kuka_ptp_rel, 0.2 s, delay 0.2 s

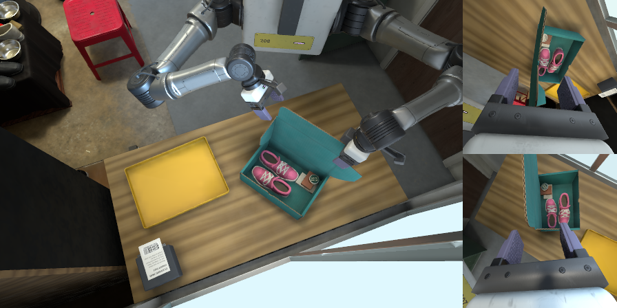R joints 83 34 -57 129 -95 84 29, 404 -38 338, 26 55 -79, 90 -43 0, 66. L joints 115 41 -102 97 -66 89 -67, 524 188 321, -4 -11 -99, 86 -52 2, 70. Torso joints 290. Base. Camera 849 -101 1111, -34 -5 -94, -10 99 -2

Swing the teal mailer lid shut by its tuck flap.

R: PTP_REL {A1 0.31, A2 -4.71, A3 -2.00, A4 -4.81, A5 -3.60, A6 -0.87, A7 0.79}
R: GRIP(27.9)
L: PTP_REL {A1 -2.24, A2 4.42, A3 2.72, A4 0.70, A5 1.62, A6 -4.09, A7 -5.15}
L: GRIP(93.5)
